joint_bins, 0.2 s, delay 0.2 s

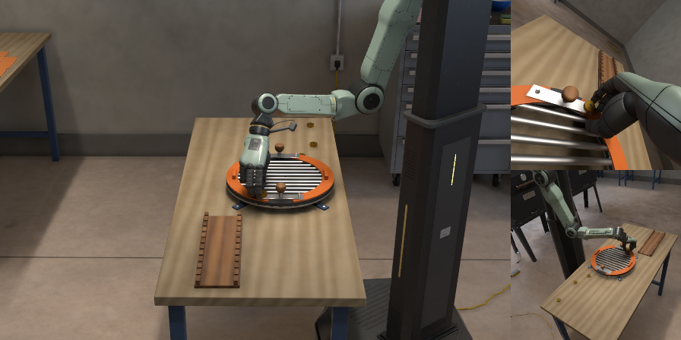R joints -72 12 86 31 -77 -57, 133 527 68, -1 0 -100, -61 79 1, 34, tips 20 32 149, 32 91 151, 8 80 150, -13 49 80. Torso joints 803. Base. Camera -1506 1654 1140, 74 -50 -45, -56 -83 0

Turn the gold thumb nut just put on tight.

131 136 117 138 113 99 60 128 128 128 128 126 127 128 128 128 128 128 128 128 128 128 128
